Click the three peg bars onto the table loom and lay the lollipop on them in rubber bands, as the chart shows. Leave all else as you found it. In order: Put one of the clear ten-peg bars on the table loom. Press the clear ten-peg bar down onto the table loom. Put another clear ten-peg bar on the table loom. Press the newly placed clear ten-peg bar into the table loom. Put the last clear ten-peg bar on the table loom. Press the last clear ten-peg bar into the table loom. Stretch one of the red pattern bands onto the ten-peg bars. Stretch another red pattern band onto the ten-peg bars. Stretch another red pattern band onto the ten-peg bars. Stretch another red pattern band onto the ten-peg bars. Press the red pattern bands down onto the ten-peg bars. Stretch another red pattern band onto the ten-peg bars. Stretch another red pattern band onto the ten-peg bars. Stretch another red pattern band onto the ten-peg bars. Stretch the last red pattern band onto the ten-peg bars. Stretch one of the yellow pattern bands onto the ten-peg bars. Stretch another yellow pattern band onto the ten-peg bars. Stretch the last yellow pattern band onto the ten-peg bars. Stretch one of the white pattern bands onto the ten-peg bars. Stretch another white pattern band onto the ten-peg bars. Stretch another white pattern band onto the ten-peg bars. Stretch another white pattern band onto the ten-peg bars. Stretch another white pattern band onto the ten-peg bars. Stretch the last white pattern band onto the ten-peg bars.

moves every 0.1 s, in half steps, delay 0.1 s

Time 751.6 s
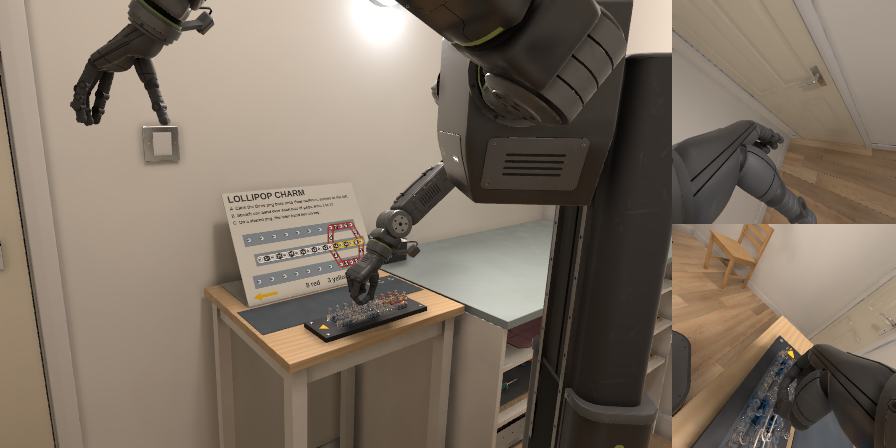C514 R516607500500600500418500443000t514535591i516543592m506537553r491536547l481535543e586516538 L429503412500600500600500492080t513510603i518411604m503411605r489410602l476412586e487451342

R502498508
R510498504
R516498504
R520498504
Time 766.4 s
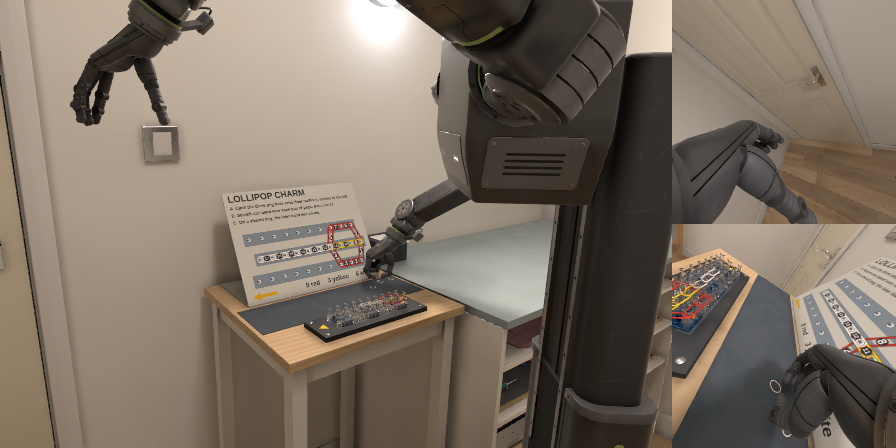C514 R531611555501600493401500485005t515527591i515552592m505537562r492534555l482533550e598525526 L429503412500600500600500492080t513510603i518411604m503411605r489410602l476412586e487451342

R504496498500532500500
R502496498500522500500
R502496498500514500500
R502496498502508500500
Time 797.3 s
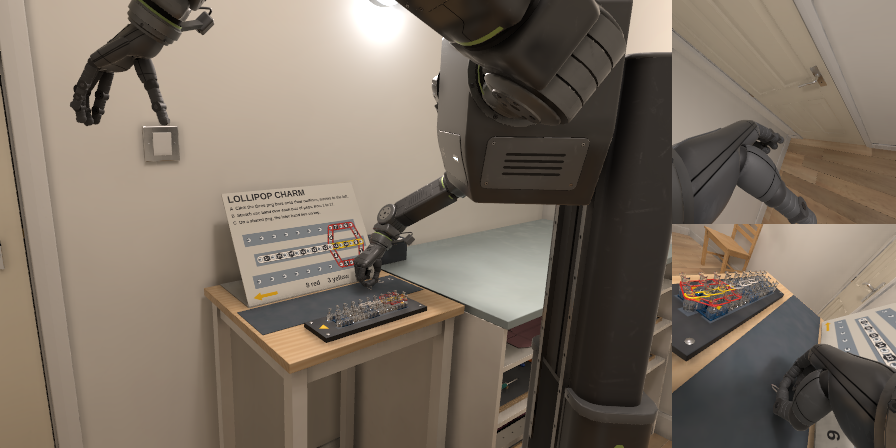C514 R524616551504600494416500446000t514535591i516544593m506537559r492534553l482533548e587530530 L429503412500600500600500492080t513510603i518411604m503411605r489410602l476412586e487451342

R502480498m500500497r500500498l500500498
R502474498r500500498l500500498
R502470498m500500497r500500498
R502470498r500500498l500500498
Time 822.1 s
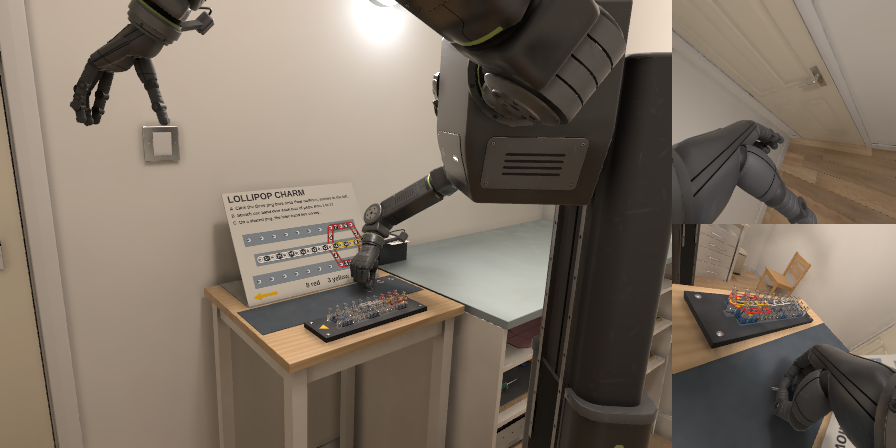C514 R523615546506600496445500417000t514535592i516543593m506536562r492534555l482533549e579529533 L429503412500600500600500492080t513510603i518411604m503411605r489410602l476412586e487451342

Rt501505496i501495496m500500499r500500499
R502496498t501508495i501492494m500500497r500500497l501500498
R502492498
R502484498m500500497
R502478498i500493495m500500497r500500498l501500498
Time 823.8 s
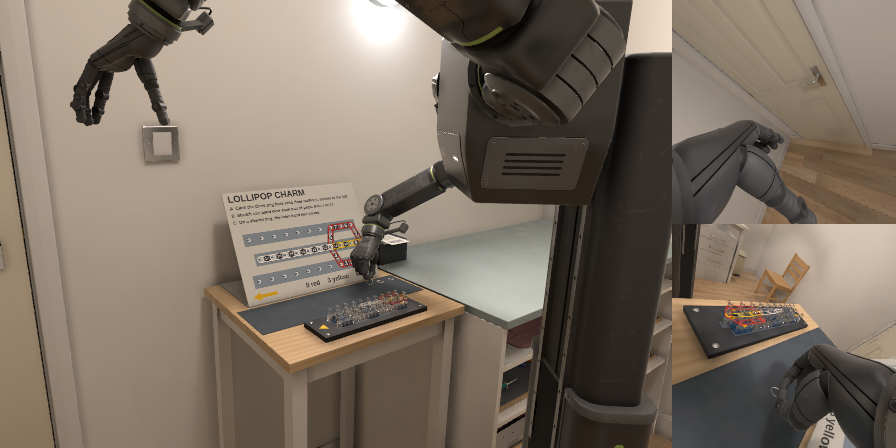C514 R523609546506600496445500417000t514535591i516543593m506538553r492535548l482535543e582525535 L429503412500600500600500492080t513510603i518411604m503411605r489410602l476412586e487451342

hold
hold
hold
hold
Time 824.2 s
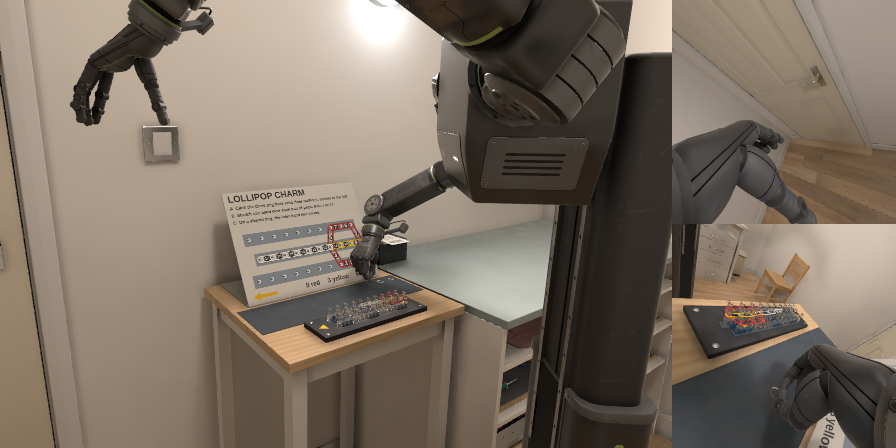C514 R523609546506600496445500417000t514535591i516543593m506538553r491536547l482535543e582525535 L429503412500600500600500492080t513510603i518411604m503411605r489410602l476412586e487451342

hold
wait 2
R500488492500504500500
R496476482502508500500
R494462470502512502500
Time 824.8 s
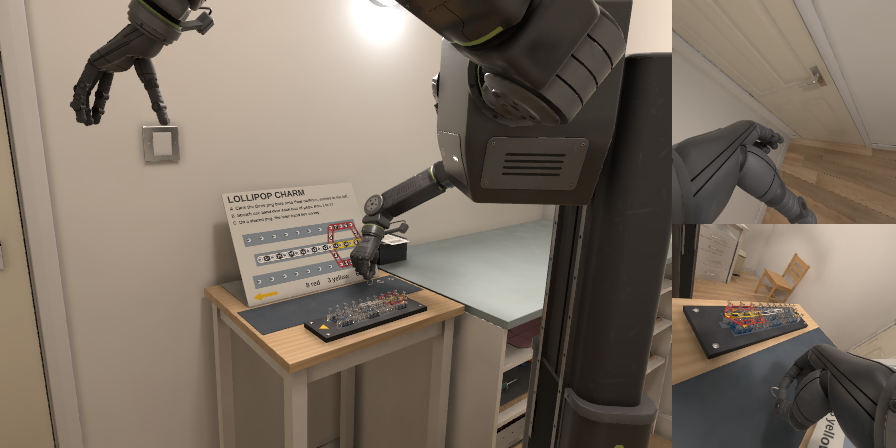C514 R523609546506600496445500417000t514535591i516543593m506538553r491536547l482535542e582525535 L429503412500600500600500492080t513510603i518411604m503411605r489410602l476412586e487451342

R489456458502516502500
R487460446502516504500e536472499
R483472434502516504500e530478498
R479484418502518504500
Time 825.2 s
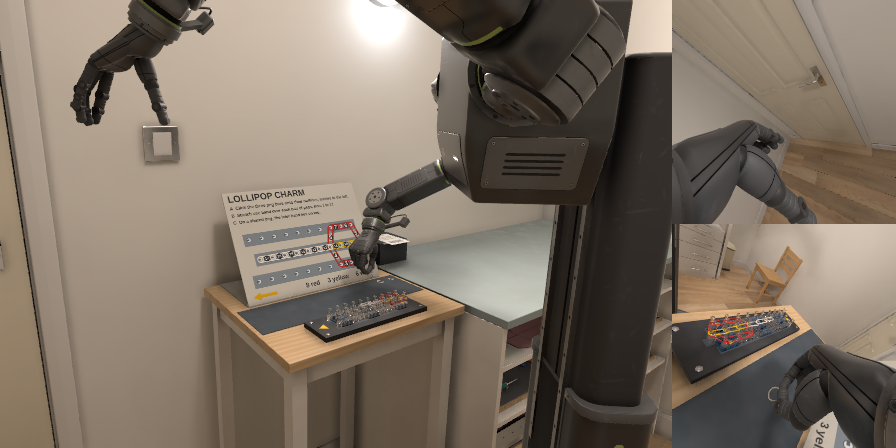C514 R521602540505600497438501422000t514535591i516543593m506538553r491536547l482535542e588520535 L429503412500600500600500492080t513510603i518411604m503411605r489410602l476412586e487451342

R472494400502520502500
R468498384502522502500
R464500373502522504500
R464498373502522506500
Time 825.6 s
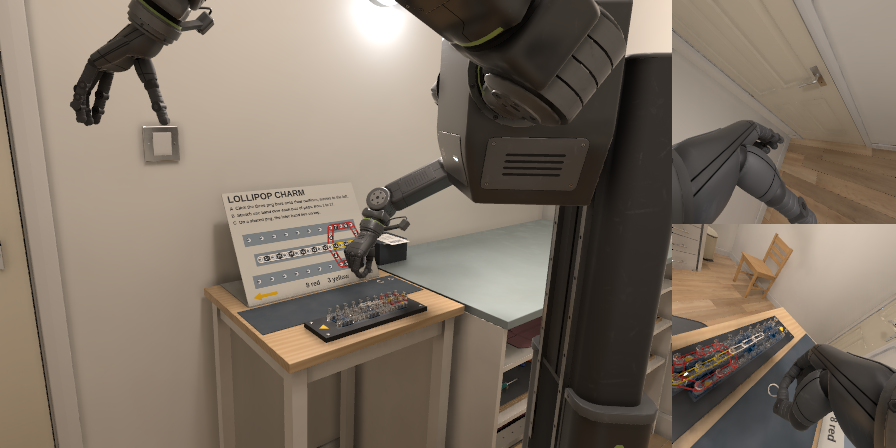C514 R517601526504600499430502429000t514535591i516543593m506538553r491536547l482535542e592518534 L429503412500600500600500492080t513510603i518411604m503411605r489410602l476412586e487451342

R466498377502522506500
R472498392500520504500
R475500410500516504500
R481504432500512504500
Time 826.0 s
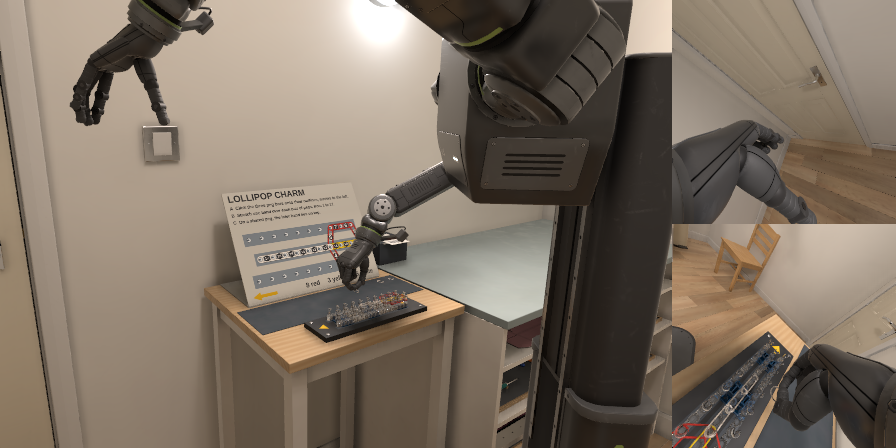C514 R512601508502600500422502437000t514535591i516543593m506538553r491536547l482535542e591521534 L429503412500600500600500492080t513510603i518411604m503411605r489410602l476412586e487451342

R487510452
R494518470500504502500
R500524486
R506520498500502500500
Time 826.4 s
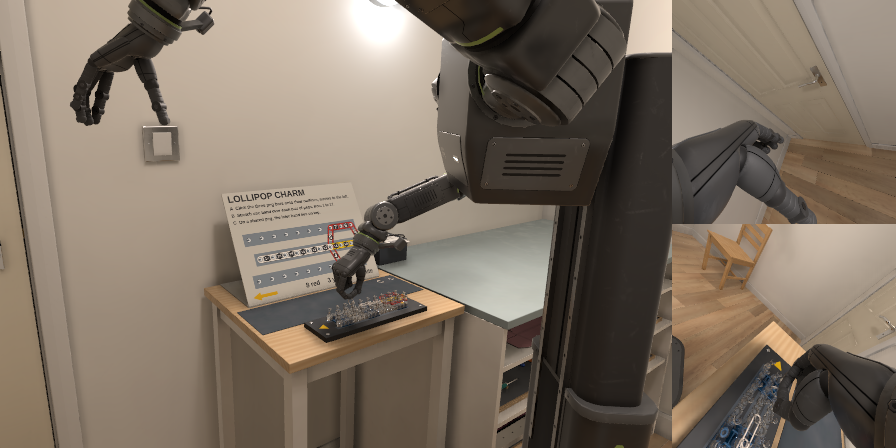C514 R508603497500600500418500442000t514536591i516543592m506538553r491536547l482535542e592529528 L429503412500600500600500492080t513510603i518411604m503411605r489410602l476412586e487451342

R510514504
R512506506
R510504504
R510502500
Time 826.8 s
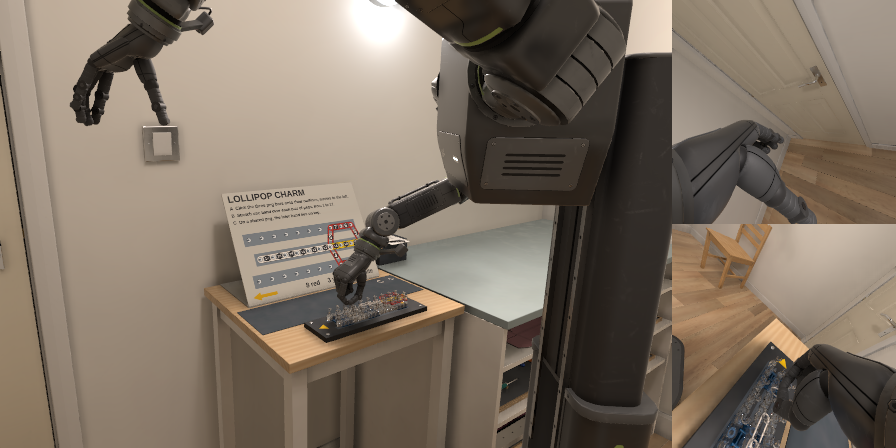C514 R509606497500600500418500443000t514536591i516543592m506538553r491536547l482535542e592530527 L429503412500600500600500492080t513510603i518411604m503411605r489410602l476412586e487451342

R512502498
R512504496
R510504498
R504504504
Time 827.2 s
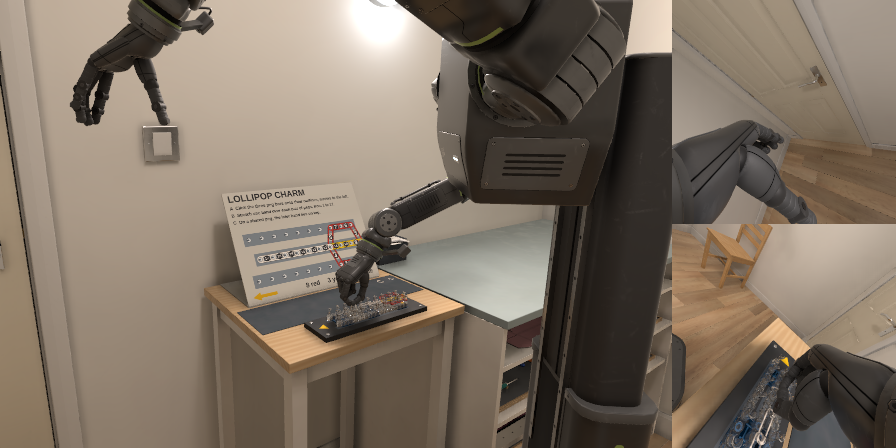C514 R511606497500600500418500443000t514536591i516543592m506538553r491536547l482535542e593529527 L429503412500600500600500492080t513510603i518411604m503411605r489410602l476412586e487451342

R498502512
R496500514
R498500512
R506500508
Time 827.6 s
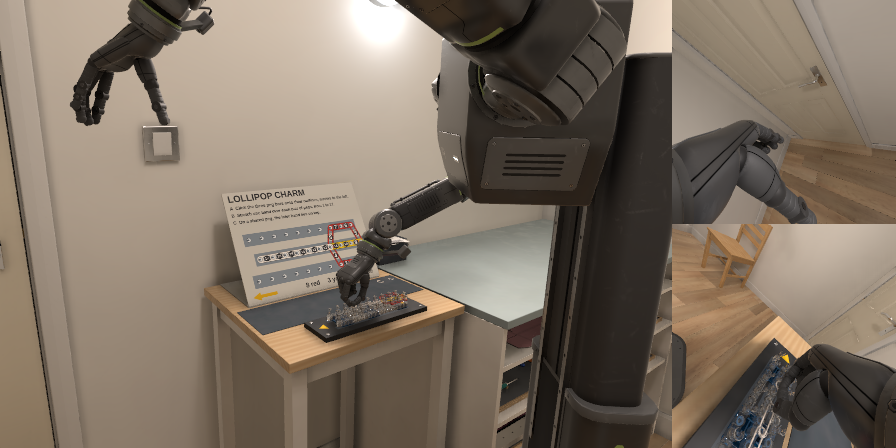C514 R511607498500600500418500443000t514536591i516543592m506538553r491536547l482535542e592528528 L429503412500600500600500492080t513510603i518411604m503411605r489410602l476412586e487451342

R514498504
R520498502
R524498502
R524498504
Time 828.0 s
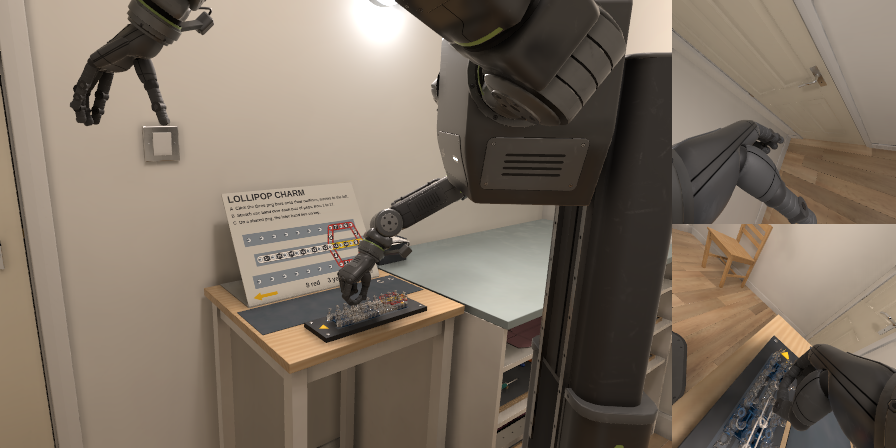C514 R512607500500600500418500443000t514536591i516543592m506538553r491536547l482535542e593527529 L429503412500600500600500492080t513510603i518411604m503411605r489410602l476412586e487451342

R526500508
R526500508
R526502508
R522502506
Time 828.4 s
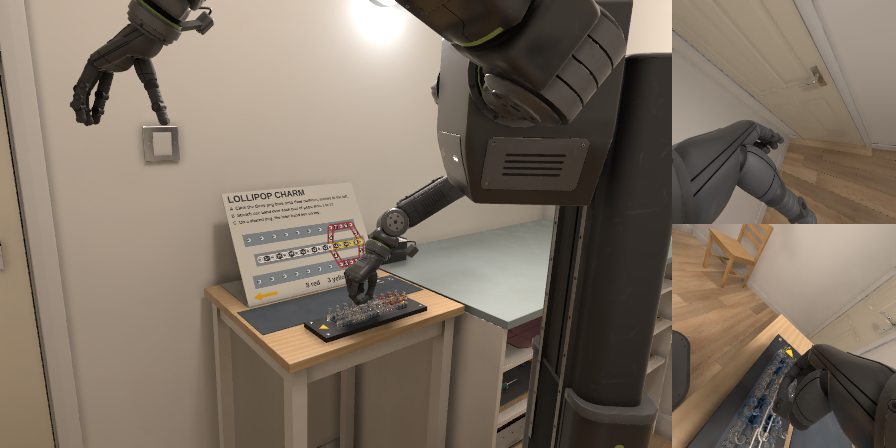C514 R516607501500600500418500443000t514536591i516543592m506538553r491536547l482535542e595523530 L429503412500600500600500492080t513510603i518411604m503411605r489410602l476412586e487451342

R516502504
R510502504
R502502508
R496500510
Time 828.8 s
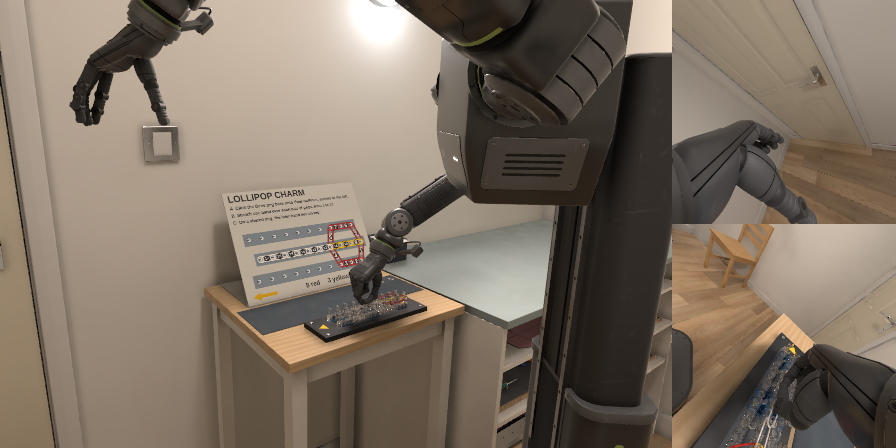C514 R519607502500600500418500443000t514536591i516544592m506538553r491536547l482535542e596521530 L429503412500600500600500492080t513510603i518411604m503411605r489410602l476412586e487451342

R494500514
R492500514500508500500
R492498514500516500500
R492496512500526500500
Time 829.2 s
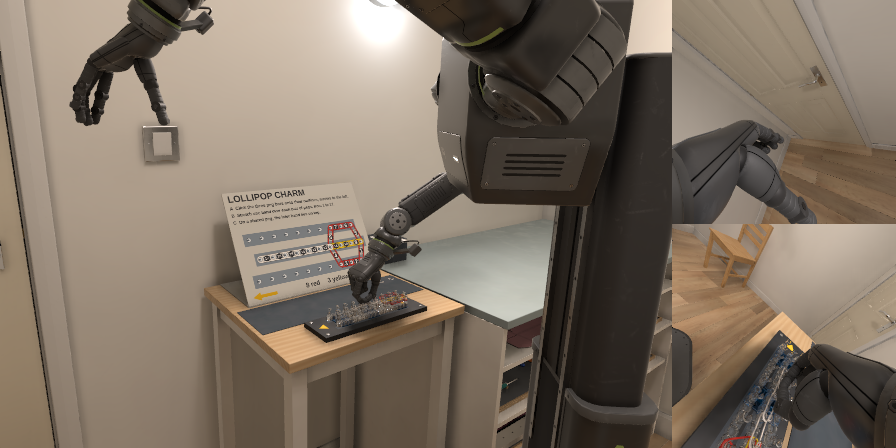C514 R518607503500600500418500443000t514536591i516544592m506538553r491536547l482535542e594521532 L429503412500600500600500492080t513510603i518411604m503411605r489410602l476412586e487451342

R496496508500532500500
R498496502502534500500t501505497i501494496
R500500498502536502500t501504498i501495497m500499502r500500501l500499501
R502500494502532502500m500499503r500499502l501499502
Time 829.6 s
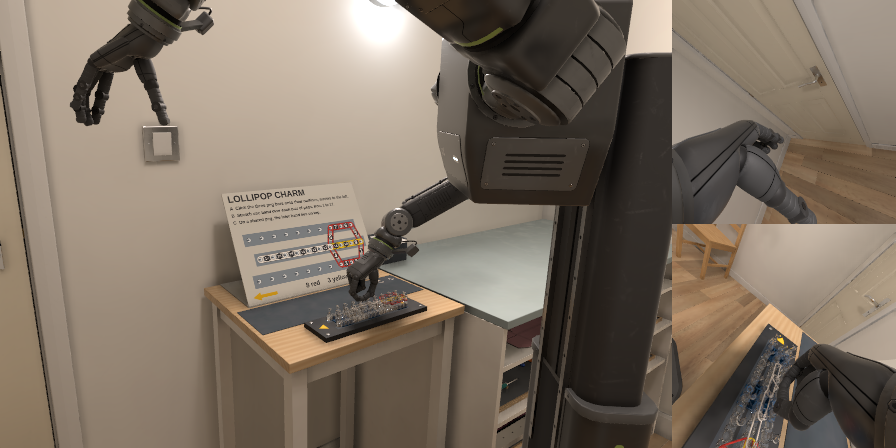C514 R516607505501600500409501458000t514536591i516544592m506538553r491536547l482535542e600526525 L429503412500600500600500492080t513510603i518411604m503411605r489410602l476412586e487451342

R502502492500528502500m500499503r500499503l501499503
R502504492500518500500m500500502
R502504494m500500502
Rr500500501
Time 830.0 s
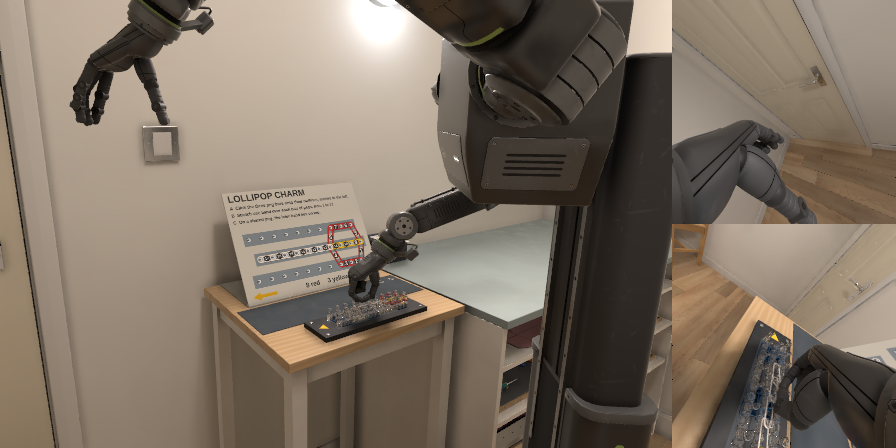C514 R516608504500600500404500473000t514536591i516544592m506537556r491535550l482534545e605532515 L429503412500600500600500492080t513510603i518411604m503411605r489410602l476412586e487451342

hold
hold
hold
Rt501505497i501494497
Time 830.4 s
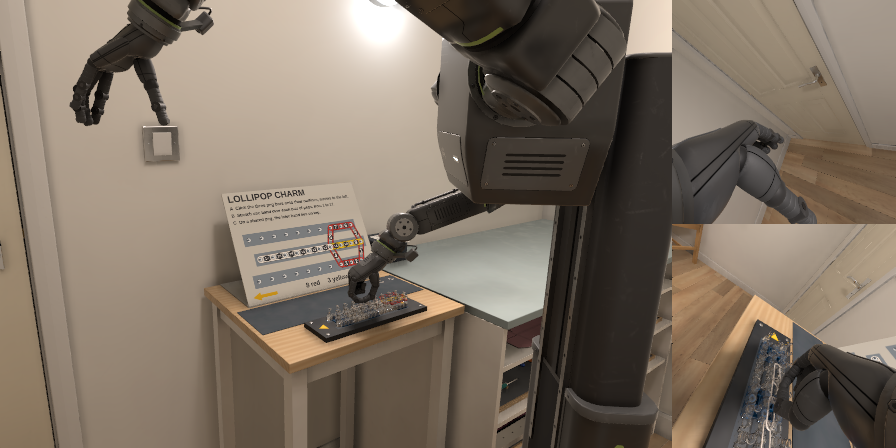C514 R516608504500600500403500475000t514536591i516544592m506537557r491535551l482534546e606533514 L429503412500600500600500492080t513510603i518411604m503411605r489410602l476412586e487451342

Ri501494496m500500499r500500499
Rt501506497i501493496m500500498l500500499
Rt502506496r500501498
Rt502507496i502492495m500500498l500500498
Rm500501498r500501498l500501498
hold
Rr500500498
Rm500500499
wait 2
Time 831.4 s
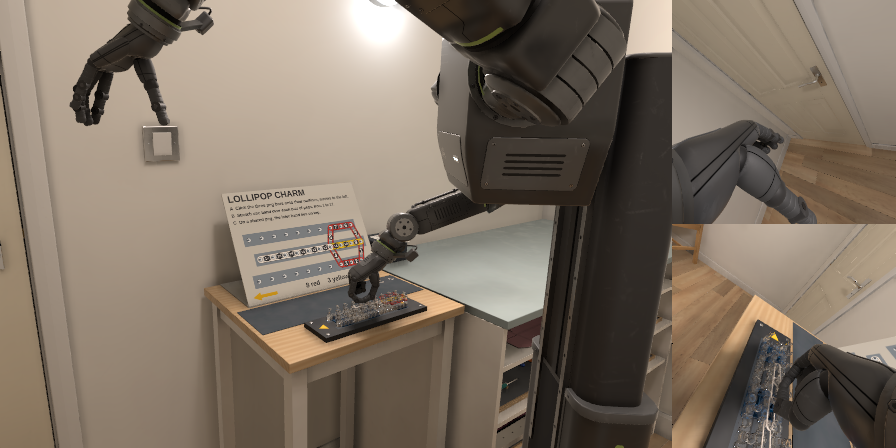C514 R516608504500600500403500475000t514536591i516544592m506538553r491536547l482535543e606533514 L429503412500600500600500492080t513510603i518411604m503411605r489410602l476412586e487451342

hold
R500500496500504500500t501505496i501494496m500500501r500500501
R498500492500510500500t501500498i500500498m500499504r500500503l501499502
R496500488500516500500t501493499i500506499m499499507r500498507l500499504
R494500486500522502500t501491500i499509500m500499505r500499505l500499504
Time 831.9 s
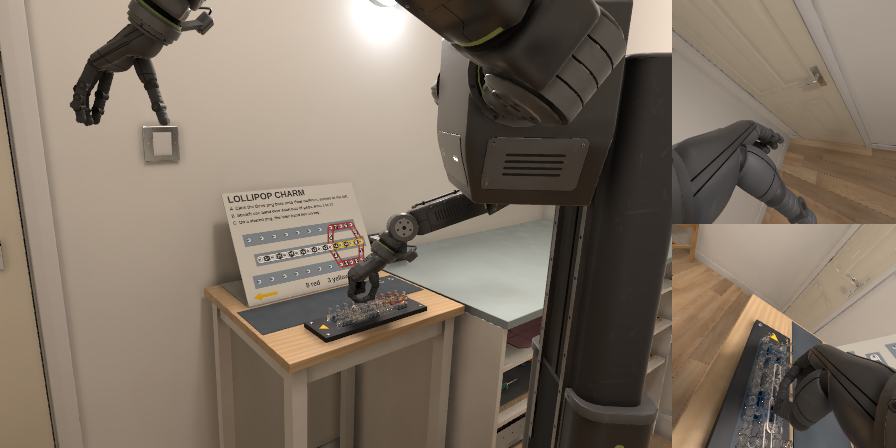C514 R516608503501600500403501478000t514535590i516544591m506537555r492536549l482534544e606534512 L429503412500600500600500492080t513510603i518411604m503411605r489410602l476412586e487451342

R496498484500526500500i498510501l500499503
R498498482500526500500t500494501i499509502m500500502r500500502
R502496482502522500500t500497500l500500501
R506498486502516500500i500499500m500500503r500500502l500500501
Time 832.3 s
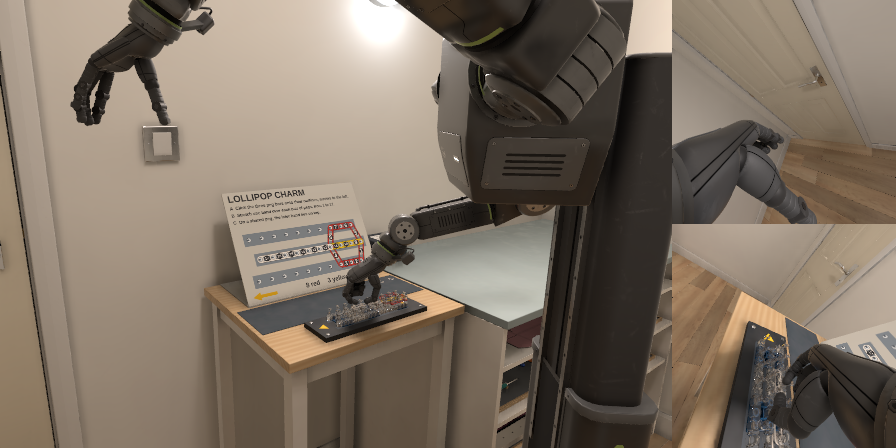C514 R515608501501600500400501491006t515527591i515554592m506536560r492534554l482533547e608539502 L429503412500600500600500492080t513510603i518411604m503411605r489410602l476412586e487451342

R508496488i500498500l500500501
R508496490m500500502r500500501l500500501
R508494492500496500500t500501500l501500501
R506492494500490500500
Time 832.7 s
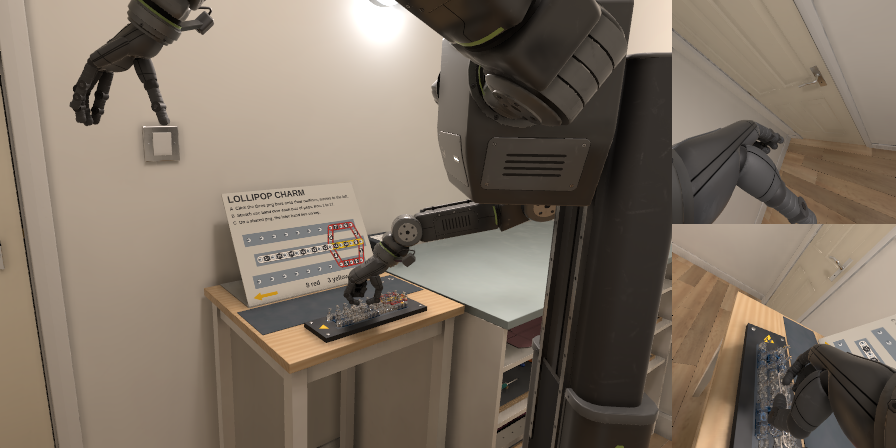C514 R516607499500600500400501497006t515526590i515553592m506536562r492534555l481533549e610541496 L429503412500600500600500492080t513510603i518411604m503411605r489410602l476412586e487451342

R504486496500488500500l501500501
R502478500500488500500
R500474502500486502500
R498474504500480502500
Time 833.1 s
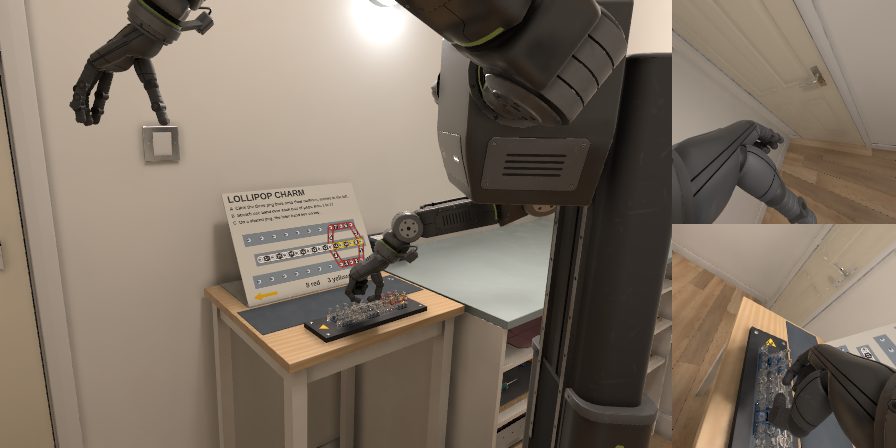C514 R517605499501600500400501490005t515527590i515553592m505536562r492534555l482533550e610539499 L429503412500600500600500492080t513510603i518411604m503411605r489410602l476412586e487451342

R498478502500478500500
R498480502498478500500
R500486502498484500500
R500490502500488500500
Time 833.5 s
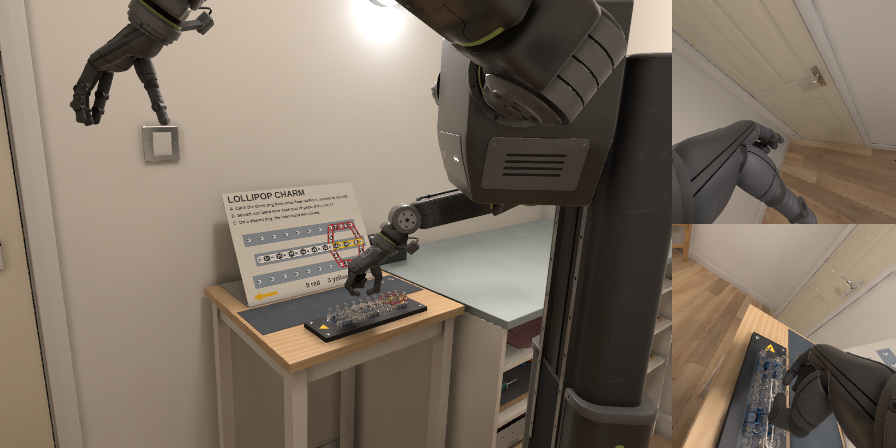C514 R516601500500600500402500478005t515527590i515553592m505536562r492534555l482533550e609535507 L429503412500600500600500492080t513510603i518411604m503411605r489410602l476412586e487451342

hold
hold
hold
hold
hold
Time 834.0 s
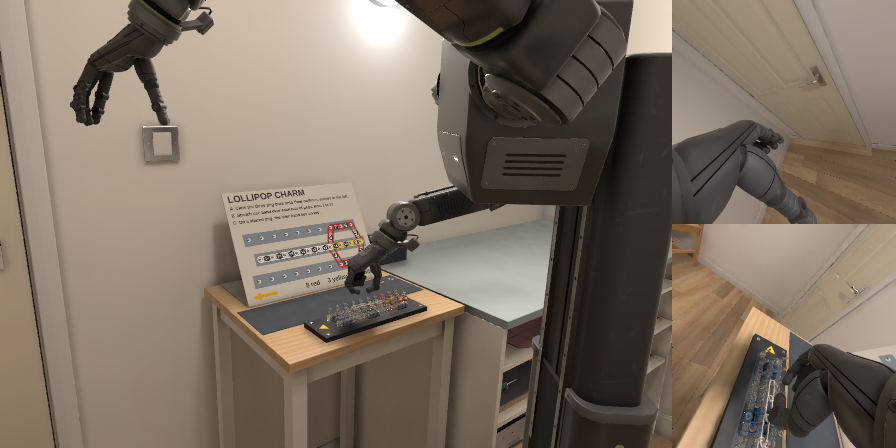C514 R516601500500600500403500475005t515527590i515553592m505536562r492534555l482533550e608532511 L429503412500600500600500492080t513510603i518411604m503411605r489410602l476412586e487451342

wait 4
Rt503501501i500503501m500500501
Rt520511502i498517507m499501512r500499506l500500501
Rt535525496i500543505m497525538r499505527l500499511
Rt537539484i503555495m498569537r495539545l494517533
Rt521546474i508546487m499586514r494577529l484551533
Rt500541473i507525487m501568490r495579504l484569511
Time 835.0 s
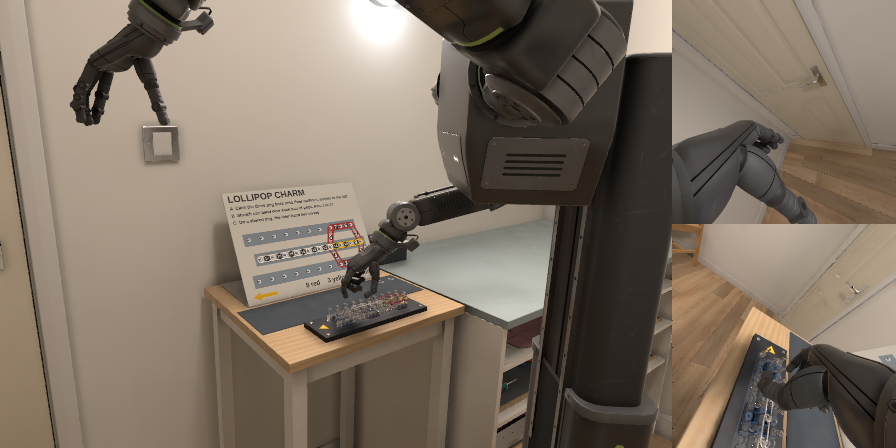C514 R516601500500600500403500475015t548546589i514591599m503557599r491538582l483533562e608532511 L429503412500600500600500492080t513510603i518411604m503411605r489410602l476412586e487451342

Rt492526481i505510492m501531484l486554492
Rt493510492i503502498m500507494
Rt497498504i502495505m500485509r500496503l498505496
Rt494490512i502487511m500437512r503455514l501486509
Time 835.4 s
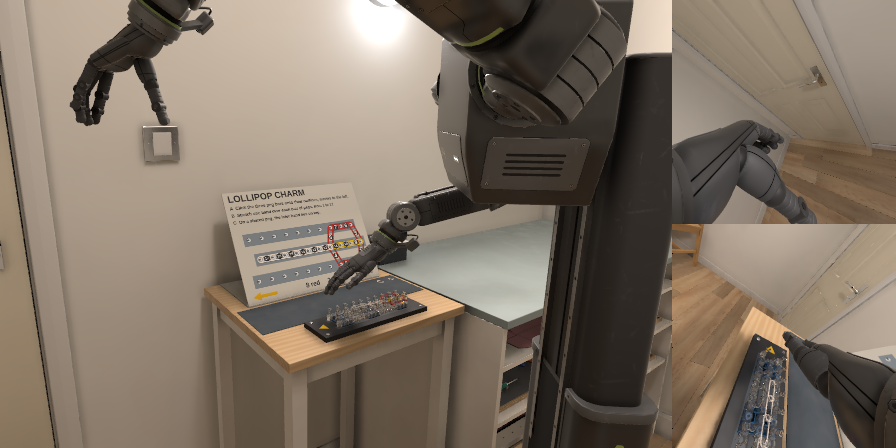C514 R516601500500600500403500475021t550586562i521616585m504624590r486616587l465599575e608532511 L429503412500600500600500492080t513510603i518411604m503411605r489410602l476412586e487451342

Rt487485516i502484512m501413481r505420493l511448510
Rt480484513i502482511m501429454r506425460l517432482
Rt483491505m501468452r503457452l514448461
Rt490494502
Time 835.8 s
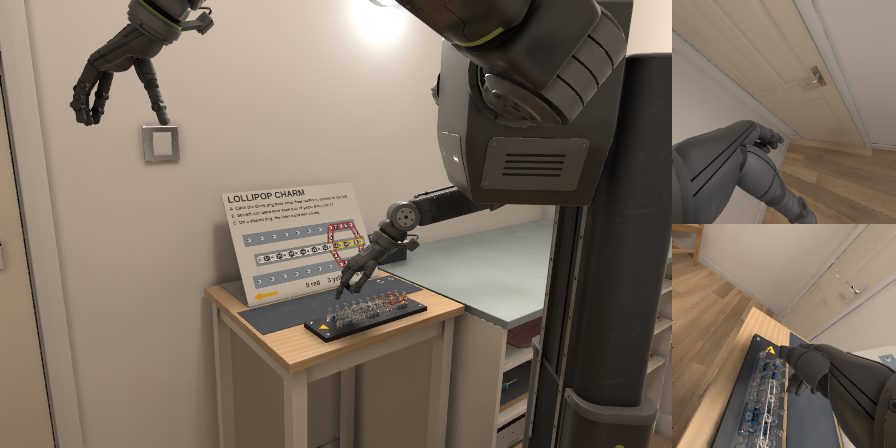C514 R516601500500600500403500475000t538572578i524600598m504538580r491541585l473552585e608532511 L429503412500600500600500492080t513510603i518411604m503411605r489410602l476412586e487451342

Rt496498499i500497502l503499482
Rt499497501m500500497r500500495l501501495
R504498500500498500500r500501496e500500500
R506498504500494498500t500498501e496492512
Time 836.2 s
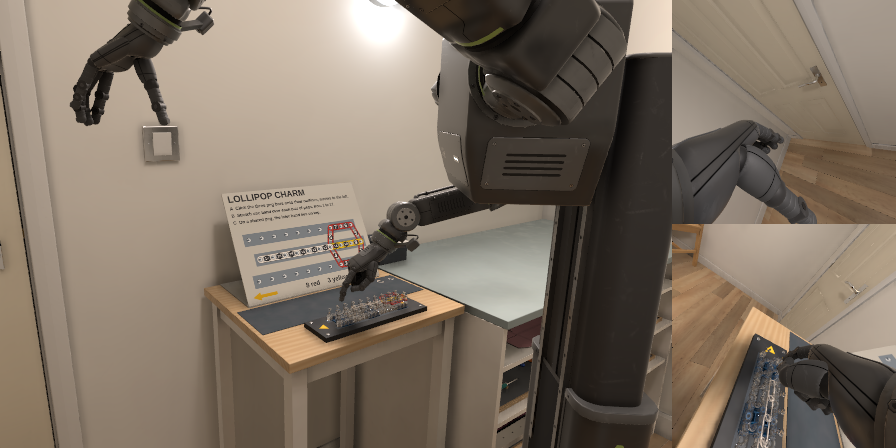C514 R516601500500600500403500475000t528568579i525593602m505534555r492531553l482531547e608532511 L429503412500600500600500492080t513510603i518411604m503411605r489410602l476412586e487451342

R510498512502484494500e489478534
R516496522504474490500e479458562
R522496528506466488500
R525496532506462488500
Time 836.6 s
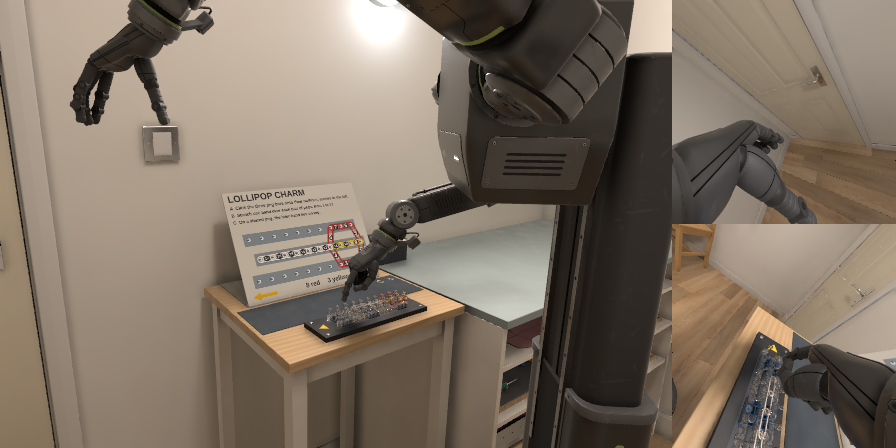C514 R517600502503600501405503468000t528565579i525593602m505534553r492532550l482532546e606529516 L429503412500600500600500492080t513510603i518411604m503411605r489410602l476412586e487451342

R524496530506464488500
R520498526506468488500
R516502518504476490500
R512510510
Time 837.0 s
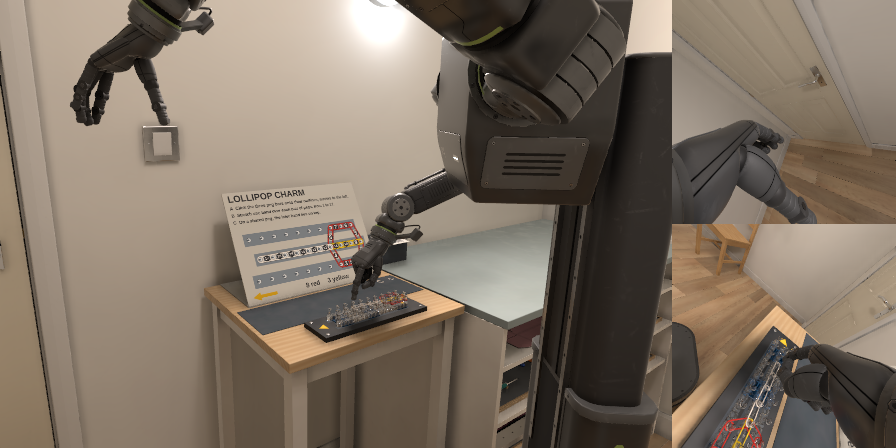C514 R521600506508600505413510451000t528565580i525593602m505534553r492532550l482532546e601519528 L429503412500600500600500492080t513510603i518411604m503411605r489410602l476412586e487451342

R508516504502492498500
R504520502
R502520502500498500500
R498516502
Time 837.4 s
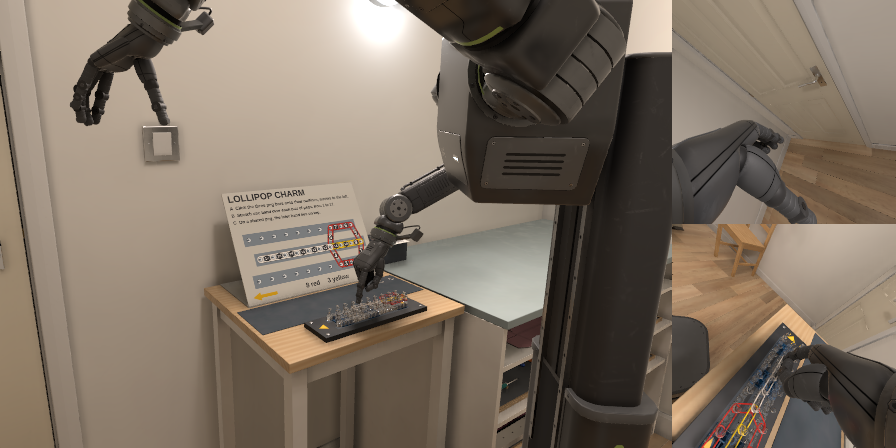C514 R523602509511599508419514444000t528565580i525593602m505534553r492532550l482532546e598518531 L429503412500600500600500492080t513510603i518411604m503411605r489410602l476412586e487451342

R498514508
R500508512
R504506516
R510504518i499499500
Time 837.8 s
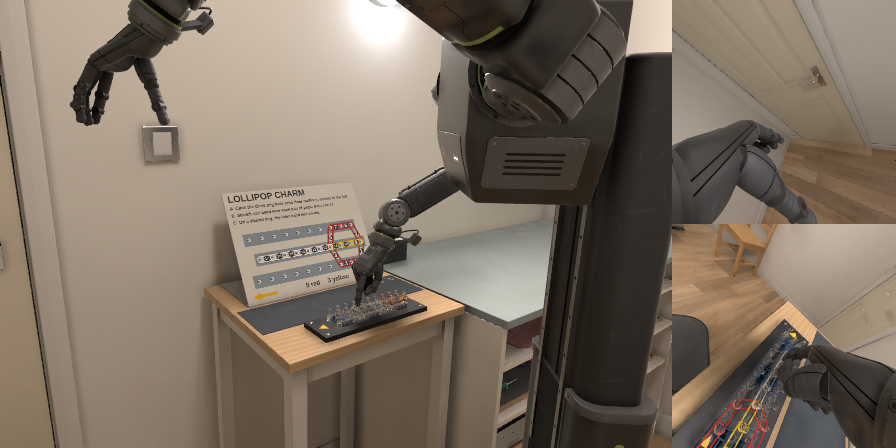C514 R522605510511599507419513443000t528565580i525593602m505534553r492532550l482532546e596519531 L429503412500600500600500492080t513510603i518411604m503411605r489410602l476412586e487451342

R514502516i499500500
R520502512i498498500
R522502506i498496501
R520504502
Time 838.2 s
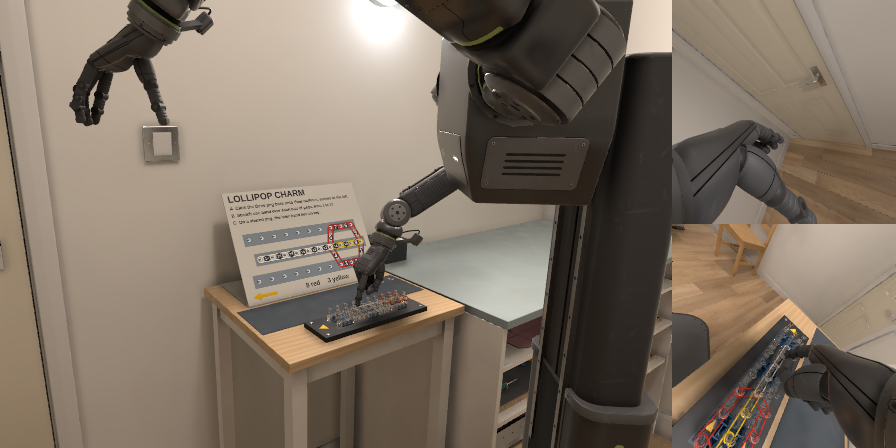C514 R524606512511599507419513443000t528565580i525599599m505534553r492532550l482532546e596517532 L429503412500600500600500492080t513510603i518411604m503411605r489410602l476412586e487451342

R512504498i499490504
R500502498i501490504
R490500496i501490504
R484500492i502493502
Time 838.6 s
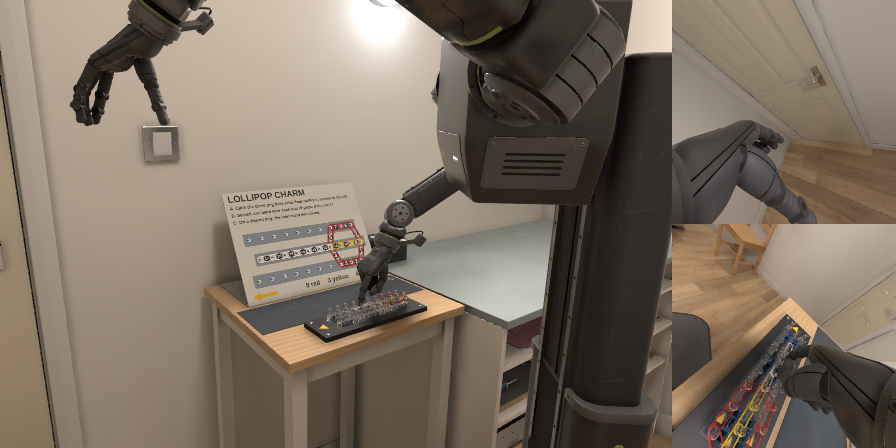C514 R525606513511599507418513444000t528565580i522595600m505534553r492532550l482532546e597516532 L429503412500600500600500492080t513510603i518411604m503411605r489410602l476412586e487451342

R484498488i501493502
R488498482
R494496478i501497501
R500494478
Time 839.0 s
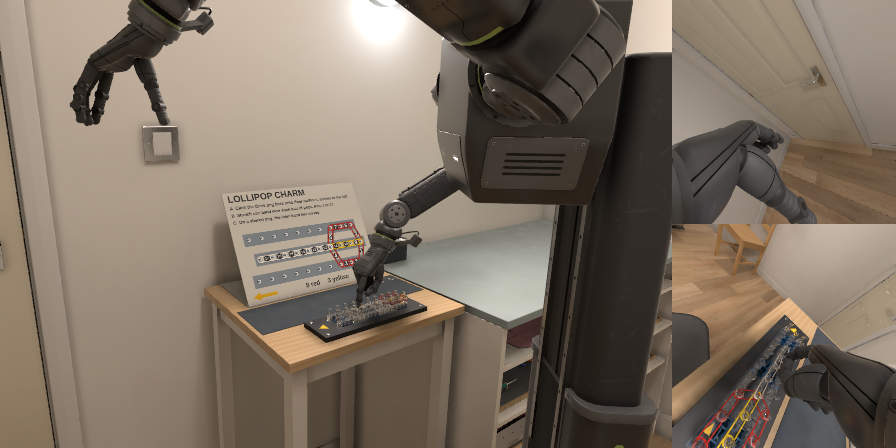C514 R522606511511599507419513443000t528565580i523588603m505534553r492532550l482532546e596518532 L429503412500600500600500492080t513510603i518411604m503411605r489410602l476412586e487451342

R506486482i502502500
R506472486i503503500
R506462488500500500500i504503499
R502460492500504502500i503500500
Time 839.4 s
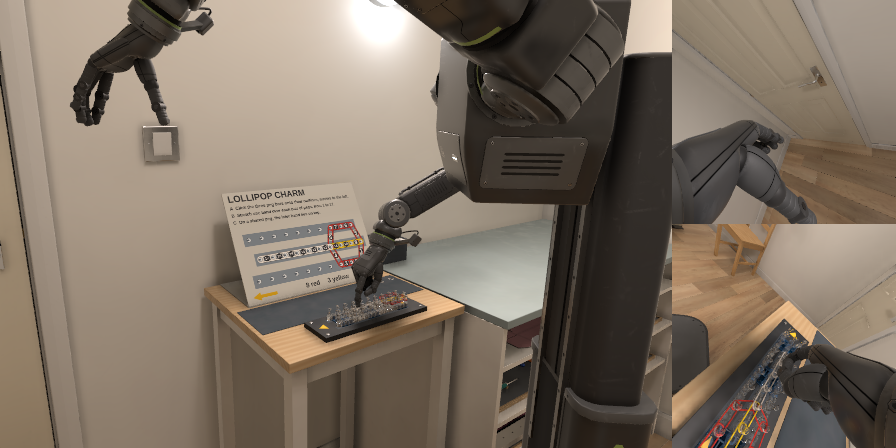C514 R522605509511599508418514444000t528565580i523590603m505534553r492532550l482532546e597519531 L429503412500600500600500492080t513510603i518411604m503411605r489410602l476412586e487451342

R494470488498512504500i501502499
R486484482496522508500i499503499
R482496472494530512500
R479504466494536514500
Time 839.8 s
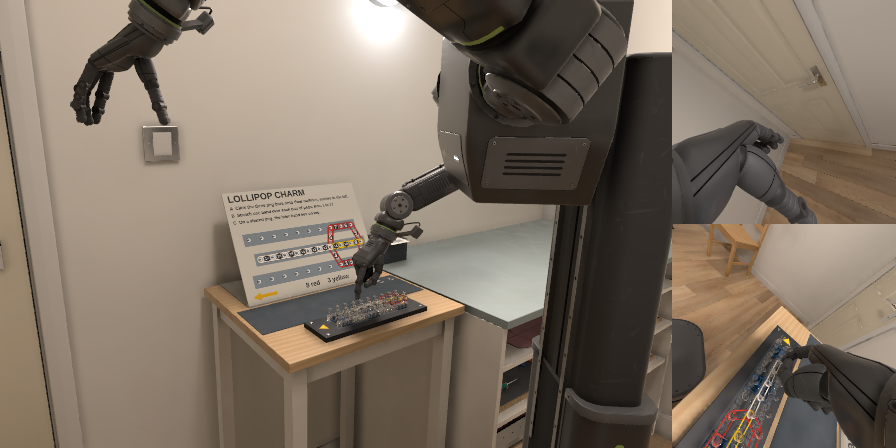C514 R521599507510599506415512448000t528565580i525591602m505534553r492532550l482532546e600518529 L429503412500600500600500492080t513510603i518411604m503411605r489410602l476412586e487451342

R479504464494536514500
R481504468494532512500
R486504476496526510500
R490502484498518508500
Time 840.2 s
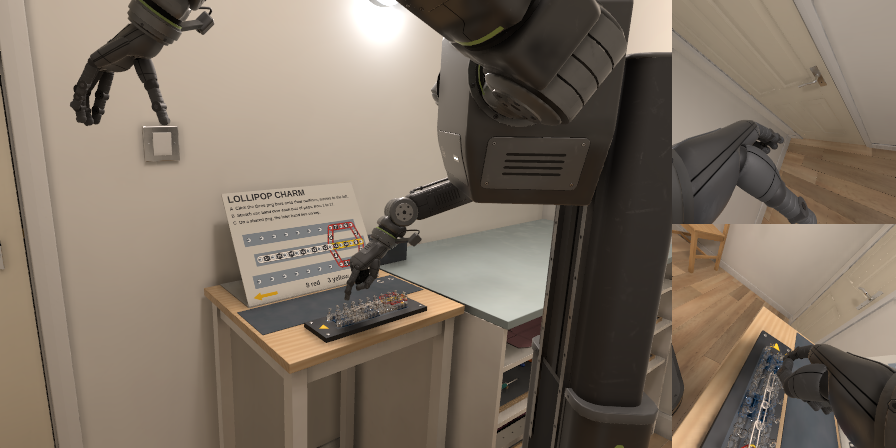C514 R518600502503600501406504466000t528565580i524592602m505534553r492532550l482532546e606528518 L429503412500600500600500492080t513510603i518411604m503411605r489410602l476412586e487451342

R494502490498512504500
R498500494
hold
hold
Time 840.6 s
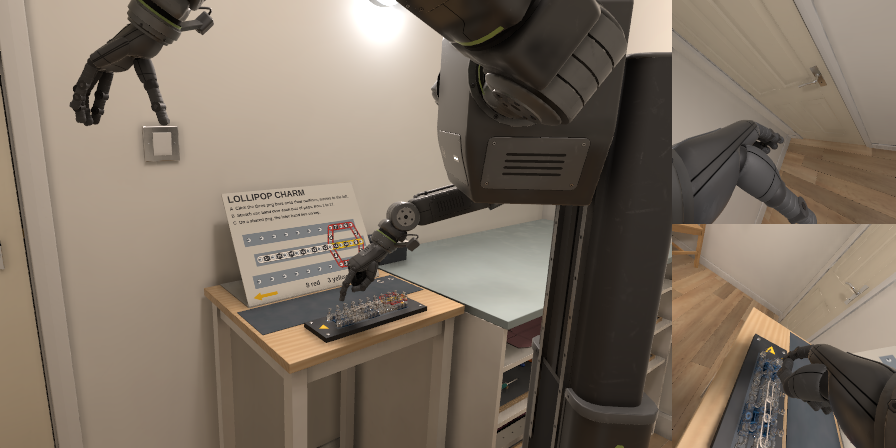C514 R516601500500600500403500474000t528565580i524592602m505534553r492532550l482532546e607532512 L429503412500600500600500492080t513510603i518411604m503411605r489410602l476412586e487451342

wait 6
Rt500499502
Rt499487514i497499501m500500502
Rt495464525i493498502m500501504r500500501l500500501
Rt490437523i491497502m501501506r500501503l500500502
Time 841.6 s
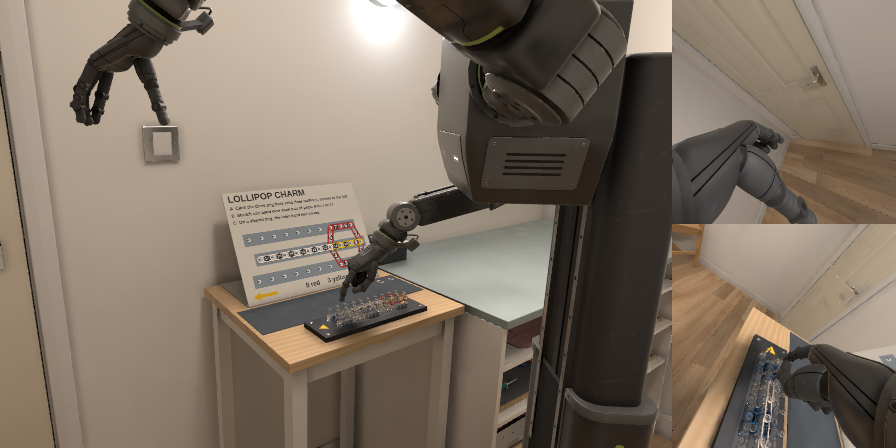C514 R516601500500600499403500474000t527560587i523592602m505534554r492532550l482532546e608532512 L429503412500600500600500492080t513510603i518411604m503411605r489410602l476412586e487451342

Rt488437512i493497501r500502505
Rt489454501i495498501m500502505l501500502
Rr500501503l500501503
hold
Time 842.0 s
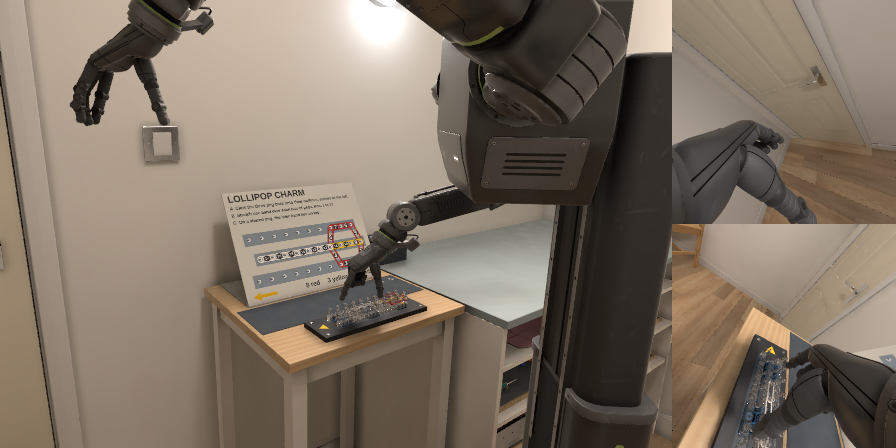C514 R516601500500600499403500474055t515495605i514590604m505535561r492533554l482532548e608532512 L429503412500600500600500492080t513510603i518411604m503411605r489410602l476412586e487451342

Rl500501501
R504498504t499507500i499495501
R506498514500502500500t499511497i499491497
R513500536500506500500t500514492i500488492
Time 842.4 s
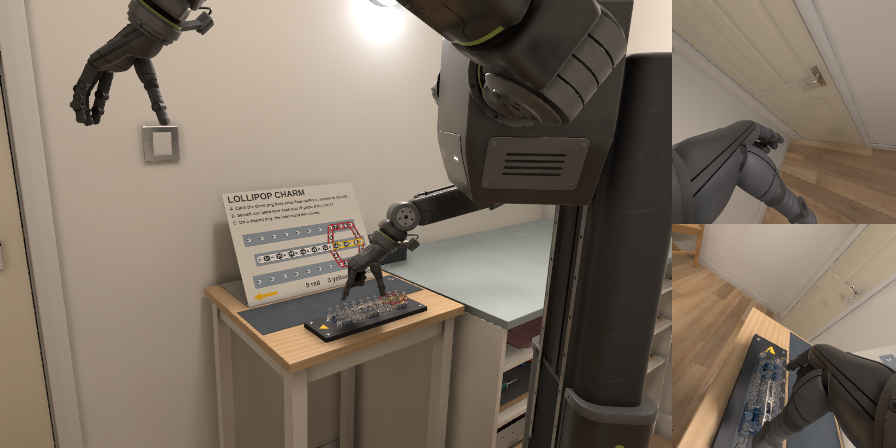C514 R516601500500600499403500474057t513491604i513586605m505536562r492533555l482533550e608532512 L429503412500600500600500492080t513510603i518411604m503411605r489410602l476412586e487451342

R521502562498510500500t500512487i500491489
R529504588498514500500t500511489i500491488
R536504607498516500500t501511493i501490493e507448536
R538504619498516500500t501510497i501489496e510468516
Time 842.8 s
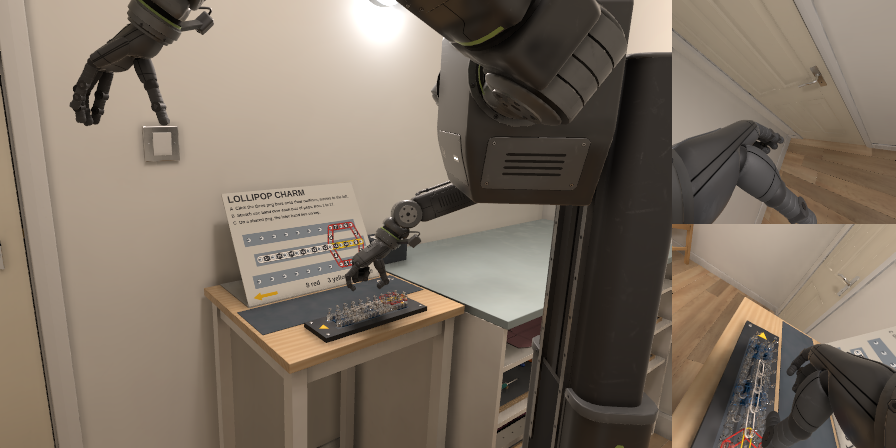C514 R519601511500600498402500480031t513510592i513570594m505536562r492533555l482533550e608527516 L429503412500600500600500492080t513510603i518411604m503411605r489410602l476412586e487451342

R538504623498518500500t501511499i501490499e512494492
R540504623498518500500t501510500i501489500e512522470
R540504623498518500500i501495500e505544456
R540504621498518500500i501495500e493548464
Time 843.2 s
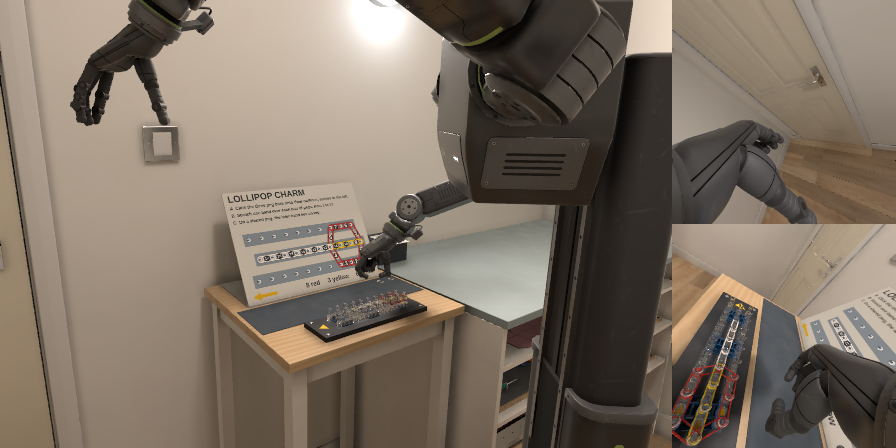C514 R525602531500600496401500490012t514522591i514557592m505536562r492533555l482533550e610523517 L429503412500600500600500492080t513510603i518411604m503411605r489410602l476412586e487451342

R540504617496518500500t500503500i500496500e484536484
R538504607498516500500t499495499i500497499e480520504
R532504596498514500500t500497500i500498500
R527506580500512500500t500502500
